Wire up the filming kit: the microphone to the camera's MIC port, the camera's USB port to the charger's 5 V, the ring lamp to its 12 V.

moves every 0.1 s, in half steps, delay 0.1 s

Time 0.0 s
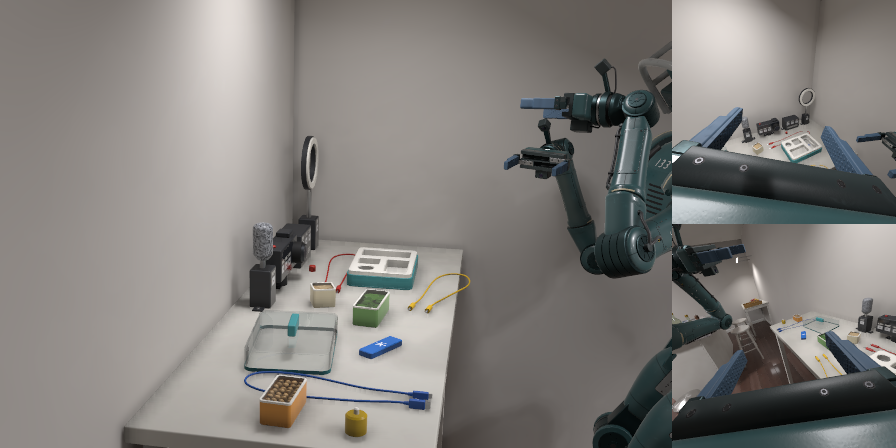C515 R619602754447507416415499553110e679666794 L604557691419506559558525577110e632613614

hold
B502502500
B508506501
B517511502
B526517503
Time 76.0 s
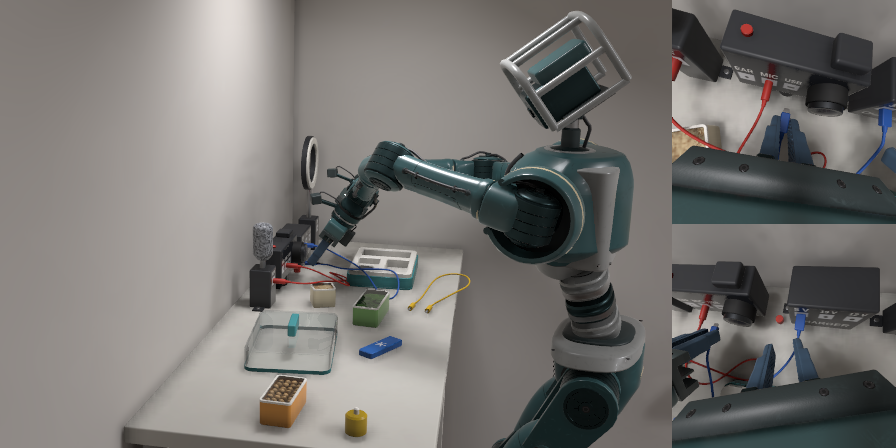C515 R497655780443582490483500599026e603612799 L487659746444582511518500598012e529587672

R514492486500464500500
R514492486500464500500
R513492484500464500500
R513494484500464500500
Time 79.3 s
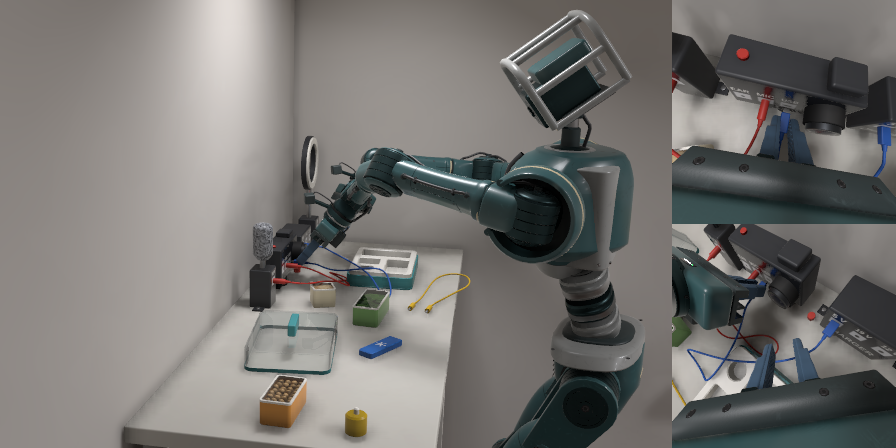C515 R503652774456582463436500577026e602613799 L480659747438578511518500598012e529590673

hold
hold
L498502501
hold
hold
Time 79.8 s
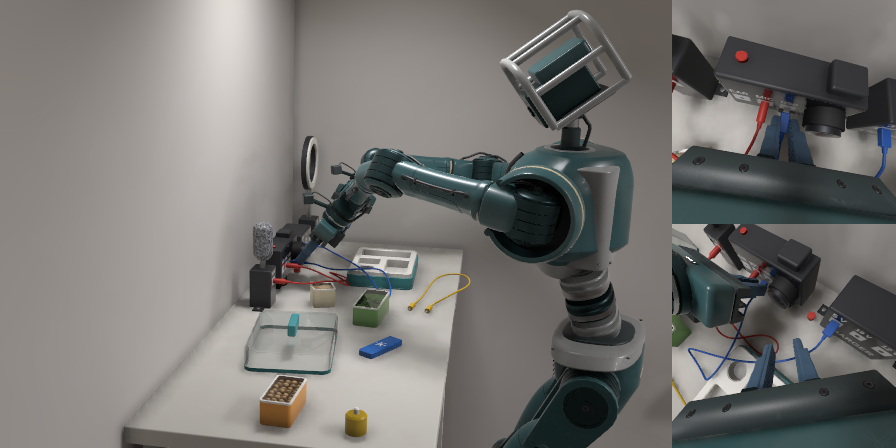C515 R503652774456582463436500577026e602613799 L479659747438578511518500598012e529590673

hold
L497500502
L494500502
L491500501
L487500502
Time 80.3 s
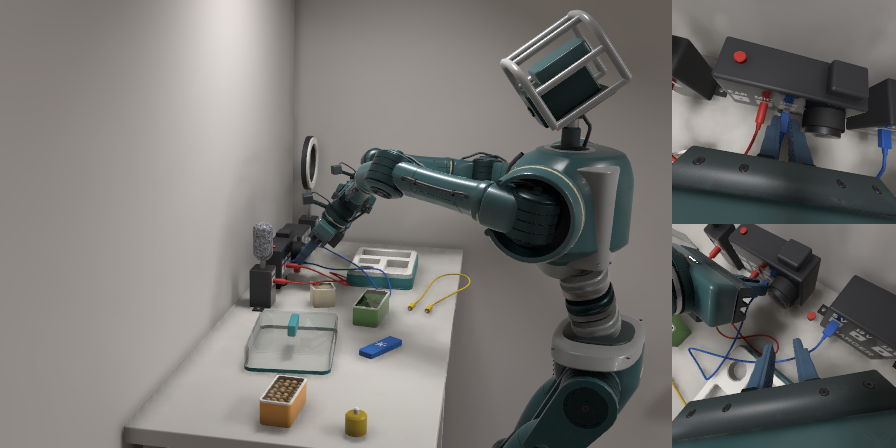C515 R503652774456582463436500577026e602613799 L479659748438578511518500598012e529591673

hold
hold
hold
L487500502
hold
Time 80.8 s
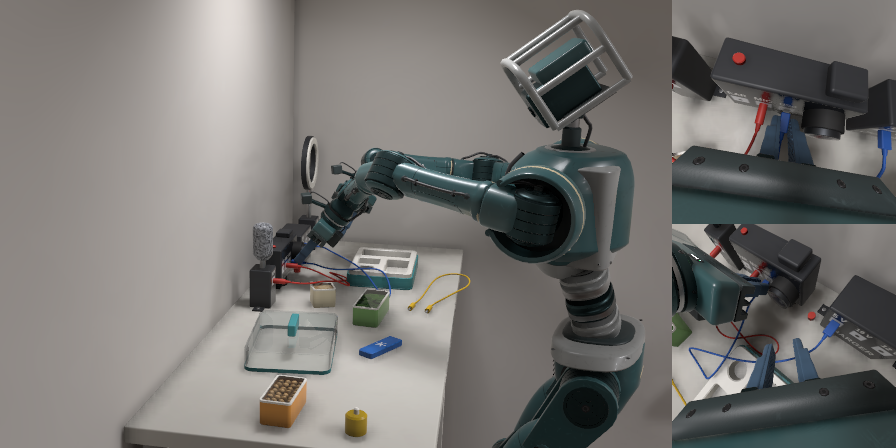C515 R503652774456582463436500577026e602613799 L479659748439578511518500598012e530591674

L483500504
L482500502
hold
hold
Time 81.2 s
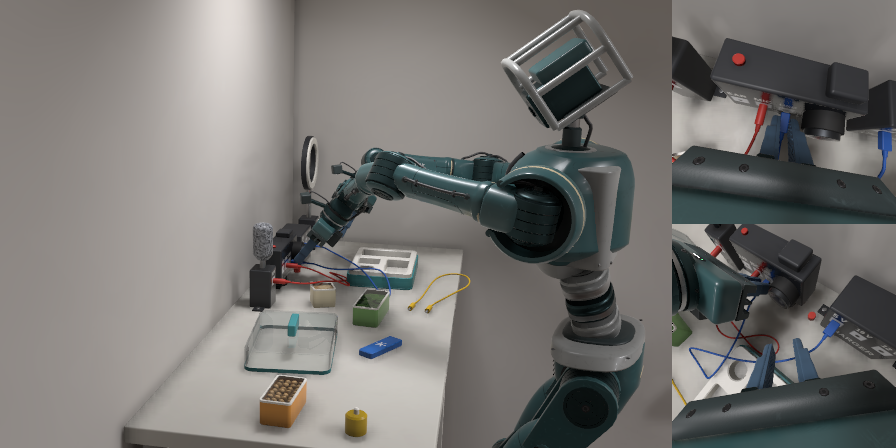C515 R503652774456582463436500577026e602613799 L478659748439579510518501598012e530592674

L479500504
L474500505
hold
hold
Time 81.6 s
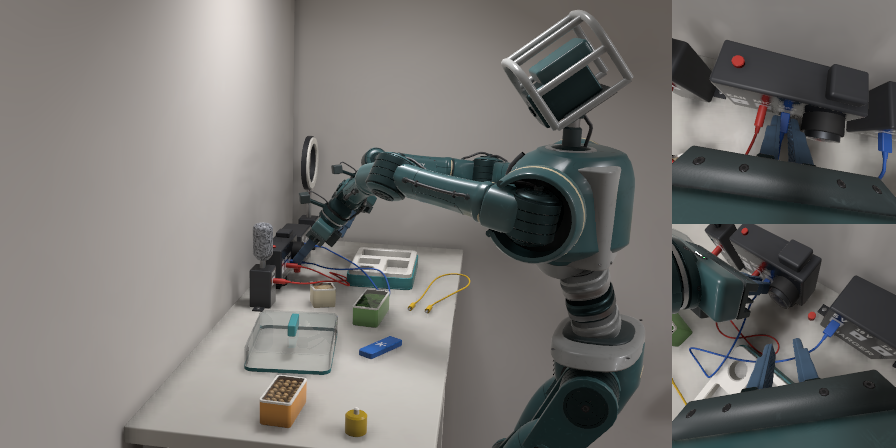C515 R503652774456582463436500577026e602613799 L477659748439579510517501598012e530593674

L491500501
L500500500
hold
L500500500
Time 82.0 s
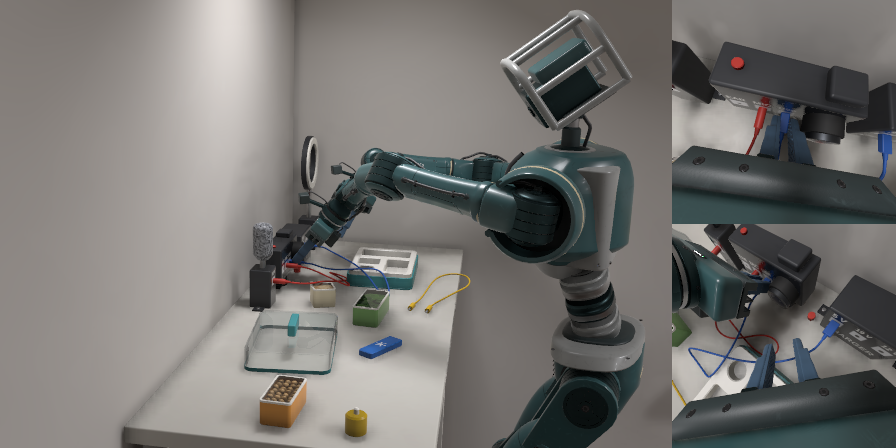C515 R503652774456582463436500577026e602613799 L477659748438578511518500598012e530592674

hold
hold
L503500501
hold
hold
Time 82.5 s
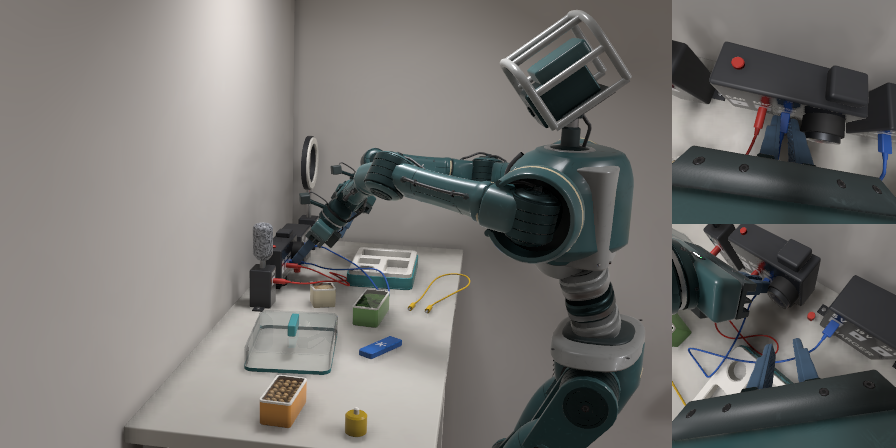C515 R503652774456582463436500577026e602613799 L477659748438578511518500598012e529592674

R508480526502510496500 L503500501500500500510
R514460553504520495500 L503500501500500500507
R518448567504524495500
R517450565504524492500 L500496500
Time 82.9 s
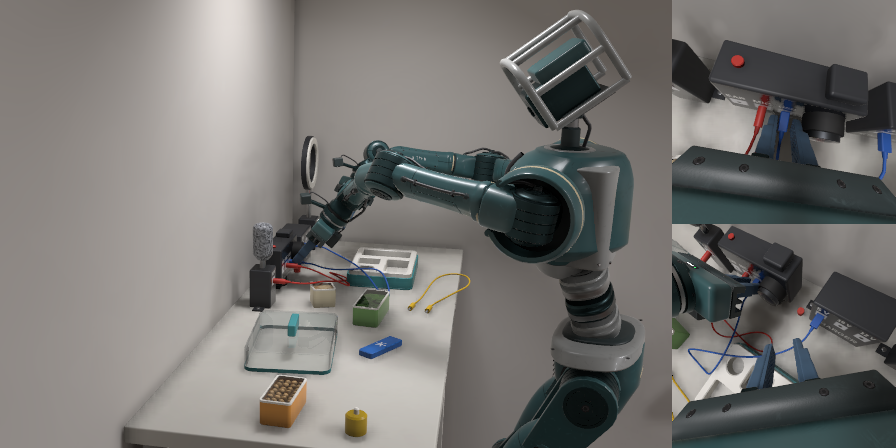C515 R505647781455583469443500582026e604611800 L478659748438578511518500598019e530592674

R517450565504524492500 L506488498
R515454559503522493500 L517476493
R511472538502514496500 L533466488500494500500
R503488515 L540460481500488500500
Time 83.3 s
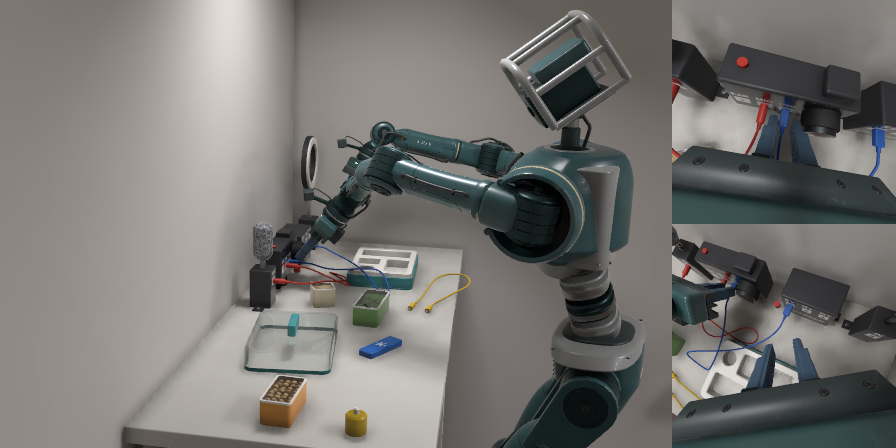C515 R508637794454586478457500590026e607605802 L480656747438578511518500598019e529589673

R499500503 L542470472499476498500
L539482465501468497500
L541492461499462496500
L537492458501462497500
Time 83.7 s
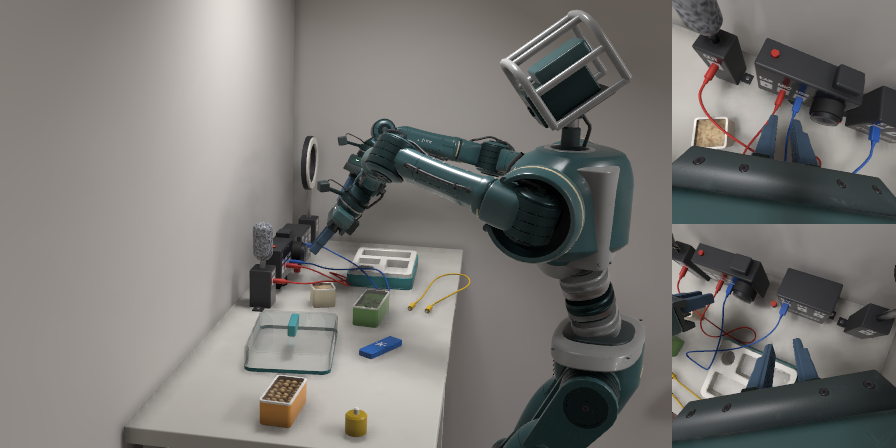C515 R508637795455587479458500591026e607604802 L489650741438578501500499600019e530582671

L538492460499462498500
L538492460498462497500
L541492461499462496500e509484503
L540490459501462497500
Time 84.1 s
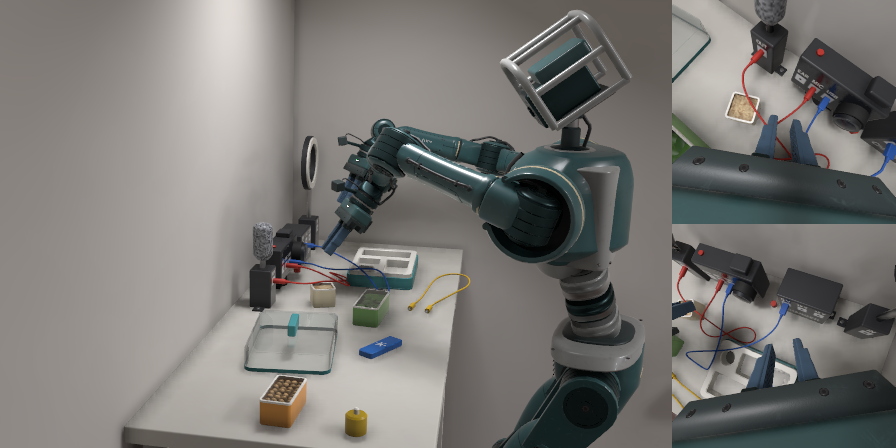C515 R508637794455587479458500591026e607604802 L497649733442579484472499596019e531579672

L540490459499462498500
L539490462498462497500
L541492461499462496500
L541492461501462497500
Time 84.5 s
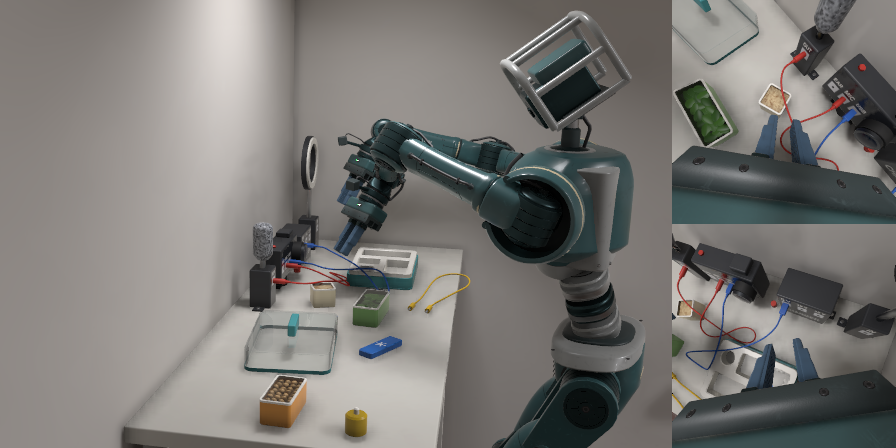C515 R508637794455587479458500591026e607604802 L505647725449581469447499585019e532577672

L541490461499462498500
L541490463499464498500
L533492471501470497500
L523496477501478497500
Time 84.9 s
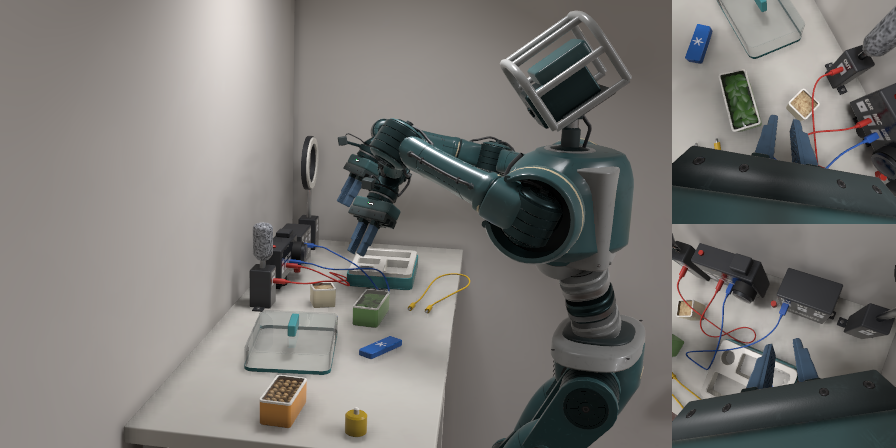C515 R508637795455587479458500591026e607604802 L514645717460582458427499568019e532575670

L511498488499488498500
hold
hold
hold
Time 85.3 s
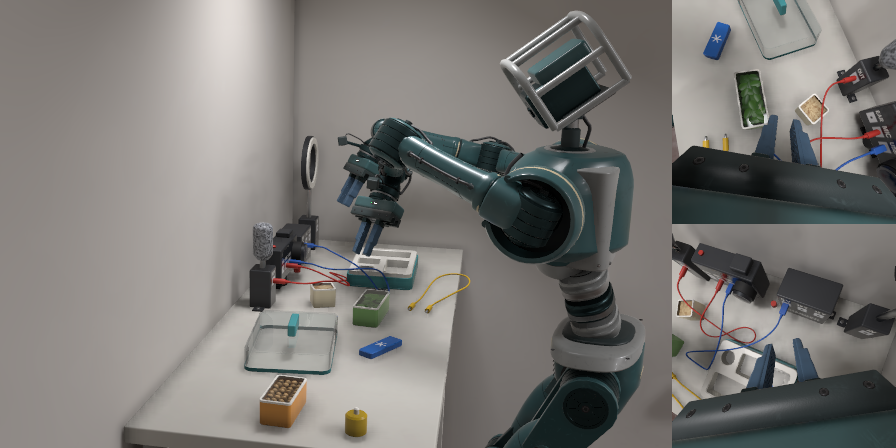C515 R508637794455587479458500591026e607604802 L516645715464582455422500562019e531574669

B499500500
B492499500
B478497500
B462495499
B449493499
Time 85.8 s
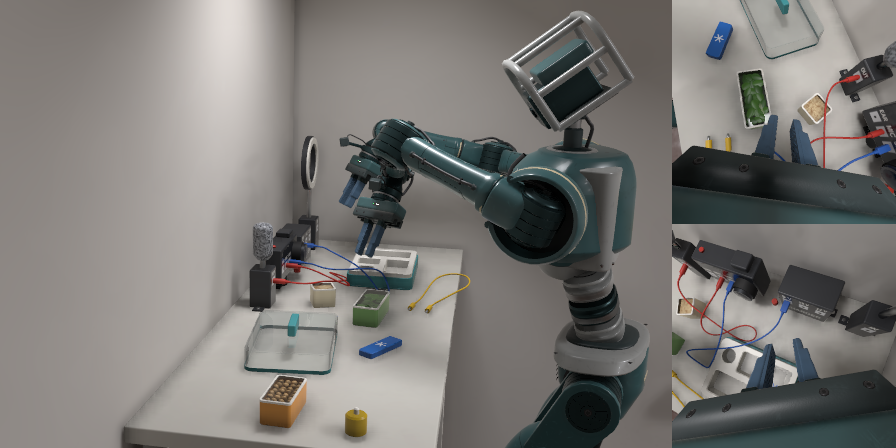C515 R511637794455587479458500591026e610604801 L519645714465582455422501562019e535575668

B442492499
B441492500
B446493499
B455494499
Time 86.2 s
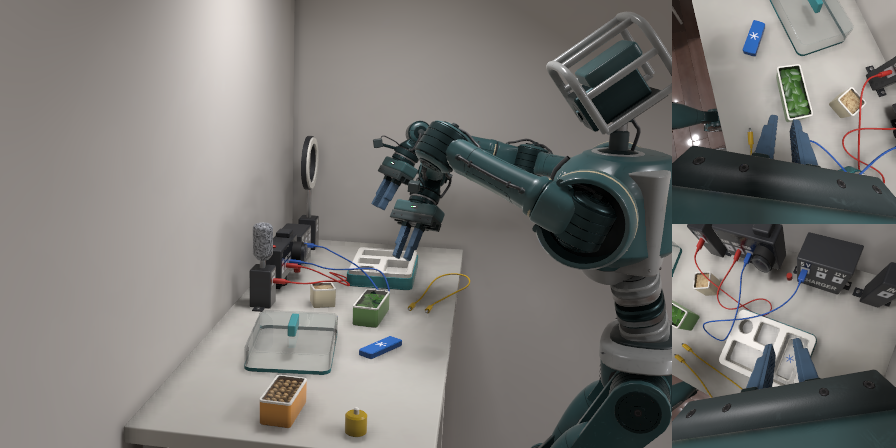C515 R534637787454587479458500591026e632604794 L542645707464582455422500563019e557575662

B468496499
L498502501 B484498500
hold
hold
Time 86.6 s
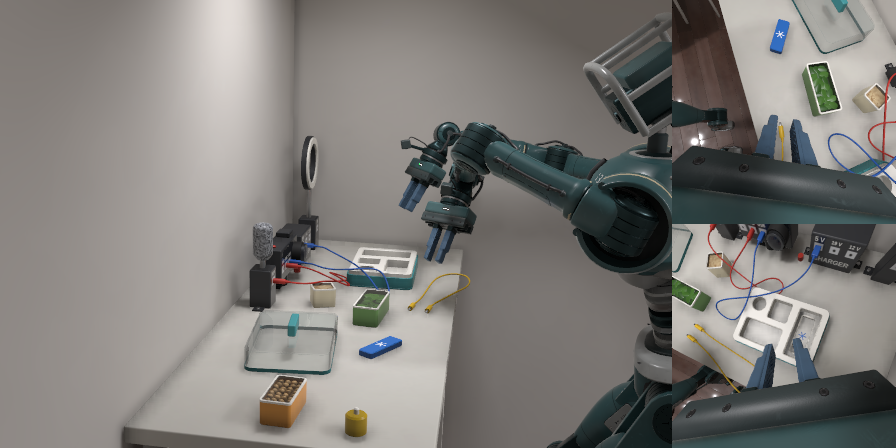C515 R548636782454586479458500591026e647604790 L556644702464582455422500563019e571574657

hold
hold
R502498499
hold
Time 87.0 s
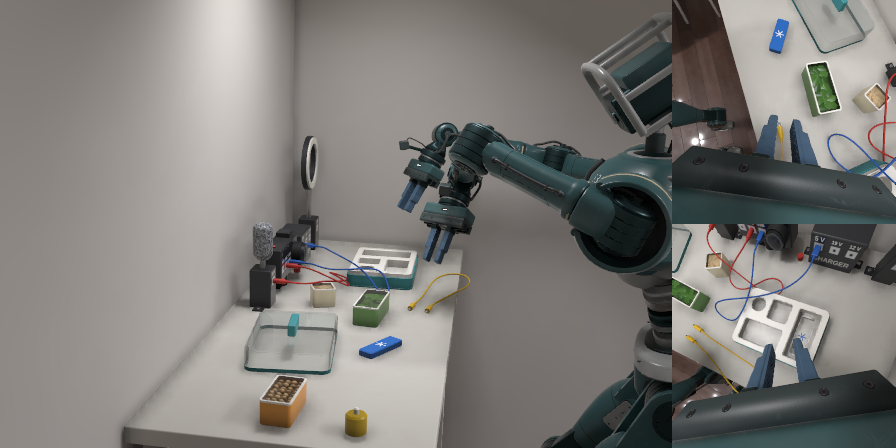C515 R547637783454587479458500591026e646604790 L555645703464582455422500563019e570574657

hold
hold
L507508510500492500509
L512516521500484500500
L518526534500474500500
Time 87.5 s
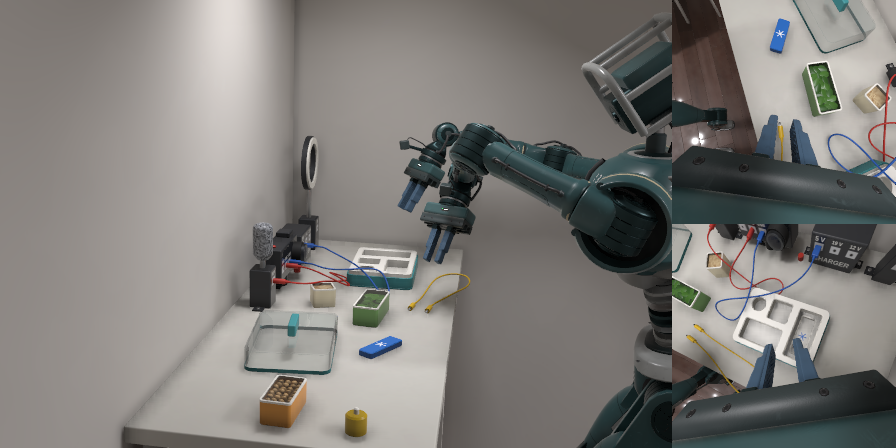C515 R547637783454587479458500591026e646604790 L556645703465582455421500561020e571575658

L520532542500468500500
L521544539500468500500
L516552528500474500500
L507564510500484500500
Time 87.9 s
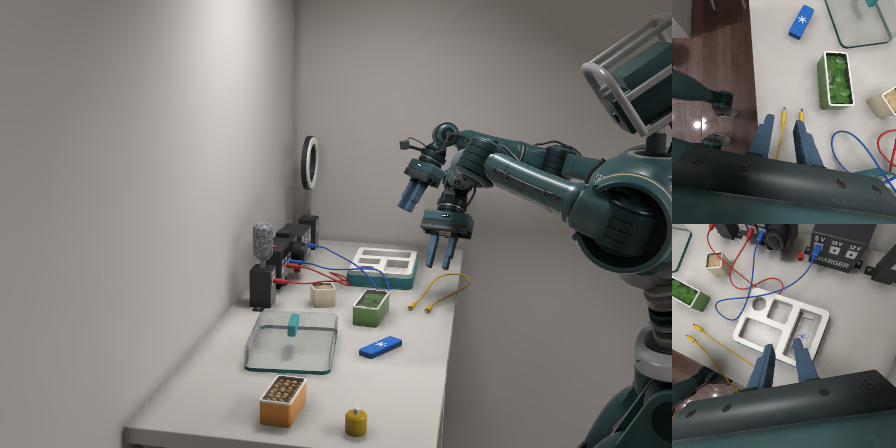C515 R547637783454587479458500591026e646604790 L559652711475582448410500544028e575584668

L499570496500492500500
L498564489
L497548492
L497526495
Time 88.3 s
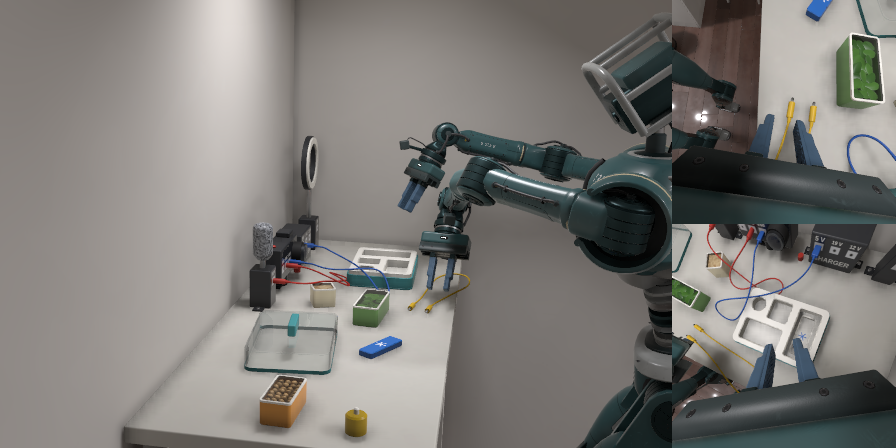C515 R547637783454587479458500591026e646604790 L560665711479582446407500536028e576594671

L499508498
hold
hold
L487506487
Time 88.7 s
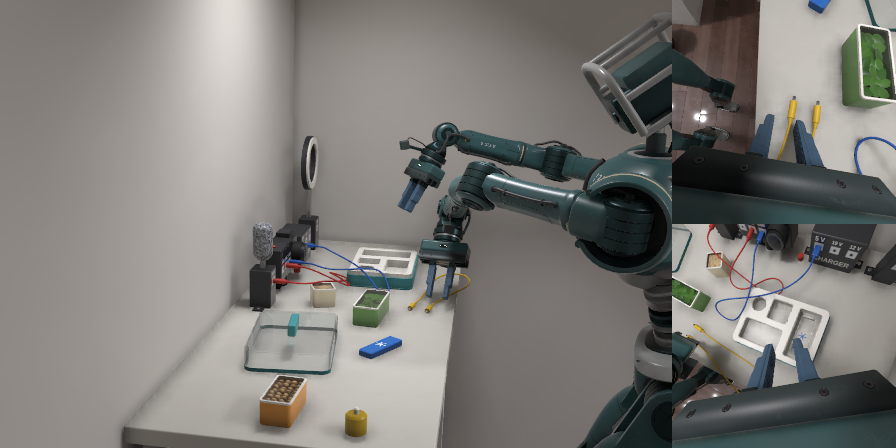C515 R547637783454587479458500591026e646604790 L560669711479582447407500537028e576595671

L476514475500498500500
L472520473
L480520480500498500500
L491522489
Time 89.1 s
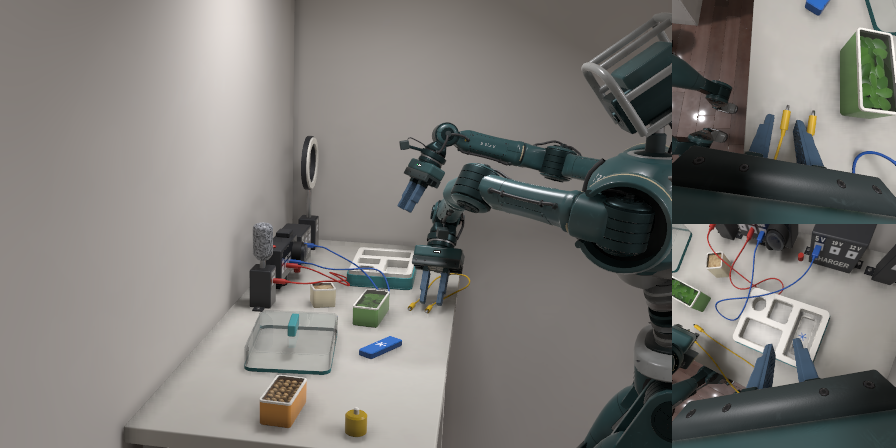C515 R547637783454587479458500591026e646604790 L555672706480582446407500536028e573596668

L497522495
L500514500
hold
hold
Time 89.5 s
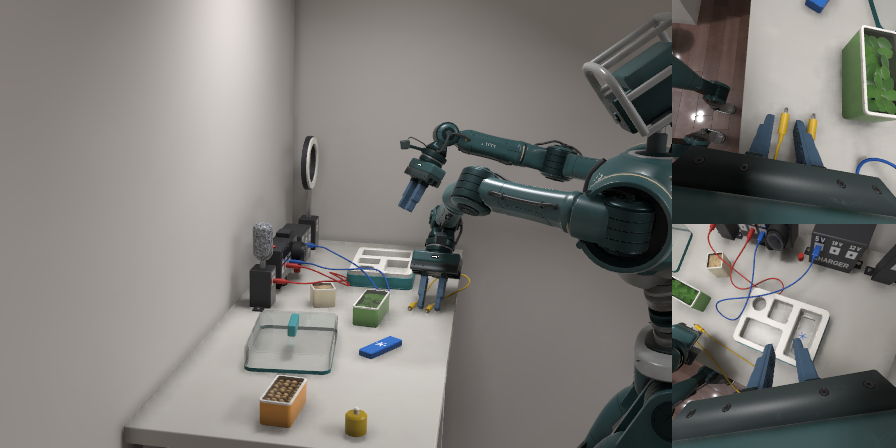C515 R548636783454587479458500591026e646604790 L555674705479581446406499535027e573598668

L500508500
L500504500502500499473
hold
L503504498501500497500
L506502498
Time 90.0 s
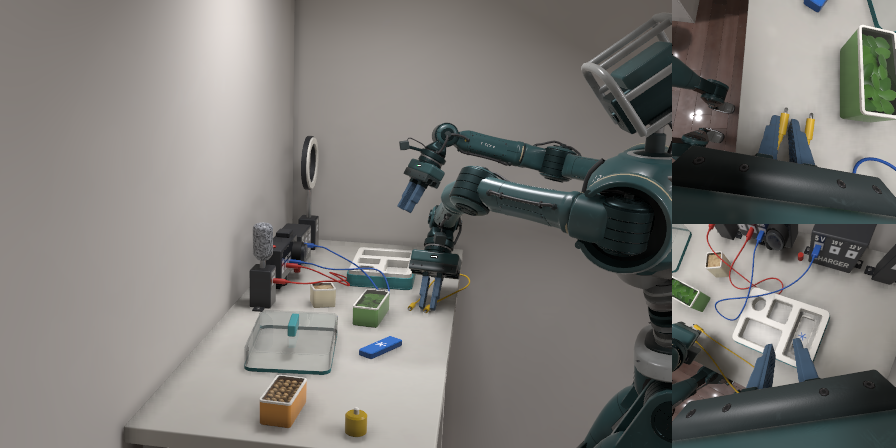C515 R547637783455587479458500591026e646604790 L554674706479582447406499535011e572597668

hold
hold
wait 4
L501500497
L499486491
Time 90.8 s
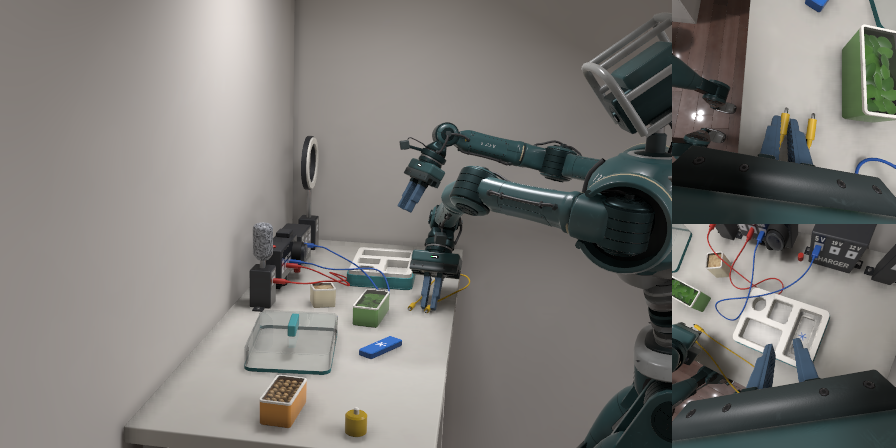C515 R547637783454587479458500591026e646604790 L555674706479582447406499535011e572597668

L494468484
L489442476
R499500496500498500503 L486426468
R501506480500494500500 L486422464500504500500
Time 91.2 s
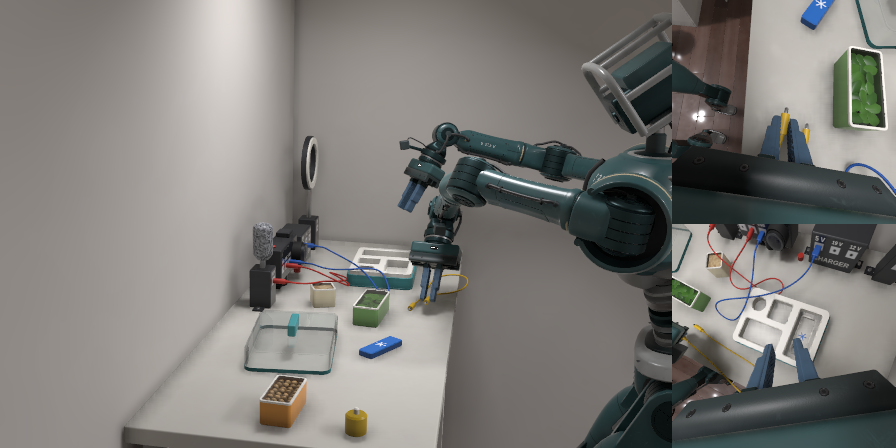C515 R547637783454587479458500591026e646604790 L553665702480582447406500535011e570592664

R503512457498486501500 L485430462500508500500
R504518430498476501500 L485442462498512501500
R505522410498470504500 L483454461497518499500
R505526398498466504500 L482466459499526498500
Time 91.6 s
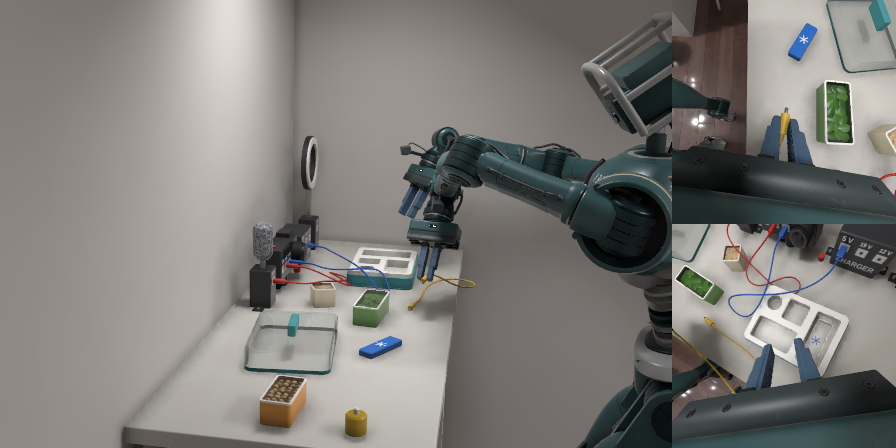C515 R548639772457586473447500585029e646605790 L550652694476582448409499542011e566580654

R507526399497466502500 L480476458500530500500
R506526397497466502500 L478482459501534502500
R507526399497466502500 L477486458500536500500
R507526399497466502500 L478486457500536500500
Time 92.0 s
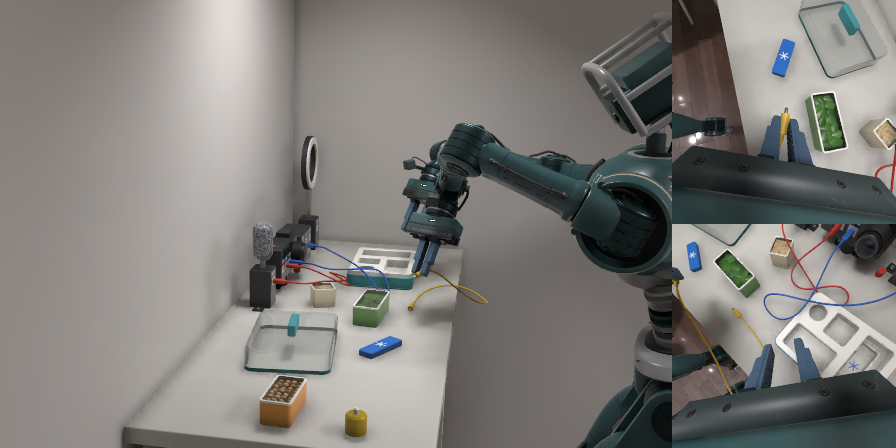C515 R549645751463584461428501570029e643610788 L546647685465582455421499561011e564573643

R507526399497466502500 L480486458500536500500
R506526400497466502500 L480486458500536500500
R506528405498466504500 L480486458500536500500
R506536415498472504500 L481488460500538500500e501478430
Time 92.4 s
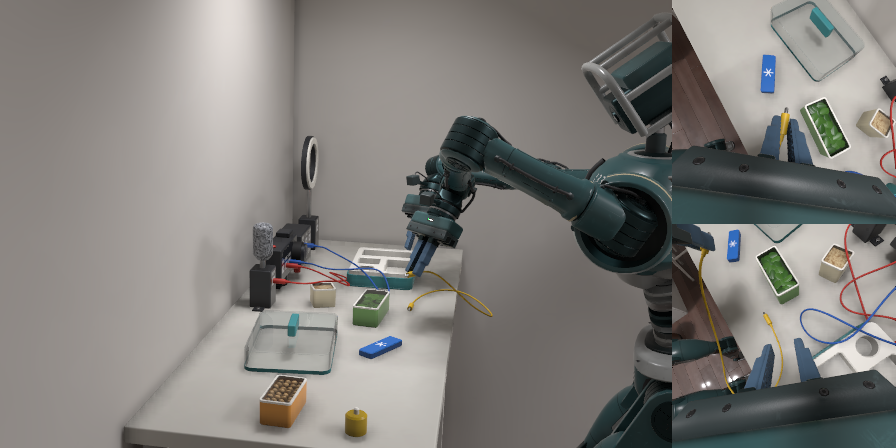C515 R551650730472583451413501550029e637614783 L542644676454582466440500580011e562568630

R504546430498478501500 L481486460500538500500
R498560451498486501500 L481486460500536500500
R493568468 L482486462500534500500
R493562483 L486490468500528500500
